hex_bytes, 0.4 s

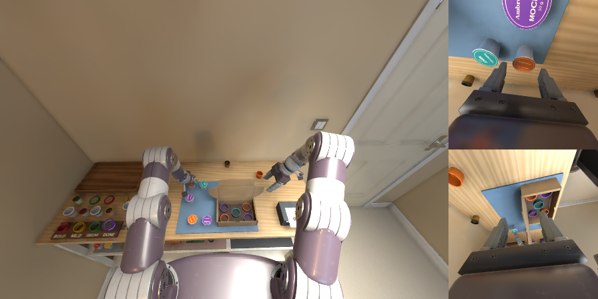R 229 683 460, -46 89 -1, 2 0 -100, 66. L -215 821 567, 4 90 43, -100 0 10, 66. Base. Camera 902, 0 69 72, 100 0 0

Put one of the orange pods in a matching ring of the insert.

8008008008008008004C485F7FA8FF8008008004B1800800800
